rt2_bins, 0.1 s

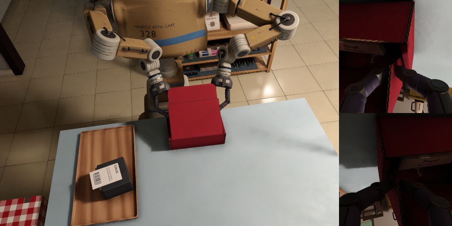R 400 -5 100, 67 26 -70, -13 96 24, 6, tips 0 -10 145, 0 12 147. L 399 205 101, 67 -26 -69, 12 96 -24, 0, tips 0 5 144, 0 -8 146. Base. Camera 1204 0 1054, -65 0 -76, 8 99 -7

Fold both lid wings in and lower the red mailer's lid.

0 128 128 128 128 128 128 241 128 128 128 128 128 128 128 128 128 128 128 128 255 128 128 128 128 128 128 128 128 128
